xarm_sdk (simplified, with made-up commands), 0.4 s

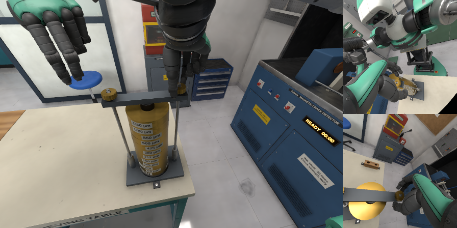R 405 -82 1139, 0 1 -100, 90 -43 0, 37, tips 15 21 124, 23 73 125, 6 73 125, -10 40 66, -21 39 59. L 404 124 1195, 0 -1 -100, 83 56 0, 48, tips 15 -15 124, 23 -79 125, 6 -78 125, -10 -40 66, -21 -39 59. Base. Camera 136 -16 1311, 72 -15 -68, -18 -98 2
right.set_servo_cartesian([405.3, -81.7, 1138.8, -179.9, -0.6, 64.4])
right.set_gripper_position(328)
right.move_thumb(15.0, 20.8, 124.0)
right.move_index(23.5, 72.6, 125.4)
right.move_middle(6.2, 73.0, 125.4)
right.move_ring(-9.7, 40.0, 66.0)
right.move_little(-21.0, 38.9, 59.3)
left.set_servo_cartesian([403.9, 124.2, 1194.7, -179.9, 0.4, 124.4])
left.set_gripper_position(425)
left.move_thumb(15.1, -15.4, 124.3)
left.move_index(23.3, -78.7, 125.3)
left.move_middle(6.4, -78.2, 125.4)
left.move_ring(-9.9, -40.4, 65.7)
left.move_little(-21.4, -38.5, 59.1)
base.move(0.0, 0.0, 0.0)

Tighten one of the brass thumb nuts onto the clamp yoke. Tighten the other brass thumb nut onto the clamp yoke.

right.set_servo_cartesian([405.3, -81.9, 1139.0, -180.0, -0.6, 64.4])
right.set_gripper_position(330)
right.move_thumb(15.2, 20.8, 124.0)
right.move_index(23.6, 73.3, 125.4)
right.move_middle(6.2, 72.4, 124.7)
right.move_ring(-9.7, 40.0, 65.5)
right.move_little(-21.6, 38.8, 59.3)
left.set_servo_cartesian([404.1, 159.6, 1204.7, -180.0, 0.3, 124.4])
left.set_gripper_position(429)
left.move_thumb(15.1, -15.5, 124.0)
left.move_index(23.3, -79.1, 125.3)
left.move_middle(6.4, -79.1, 125.4)
left.move_little(-21.1, -38.5, 59.2)
base.move(0.2, 0.1, 0.0)
